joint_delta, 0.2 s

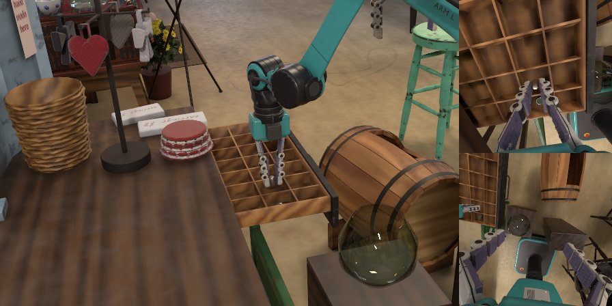R joints -28 41 109 0 90 28, 601 121 883, 0 0 -100, 0 -100 0, 116. L joints 26 66 146 0 90 -26, 577 448 594, 0 0 -100, 0 -100 0, 16. Torso joints 36. Camera -592 728 1285, 88 -14 -46, -20 -98 -9

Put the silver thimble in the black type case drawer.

L500540519500500500485
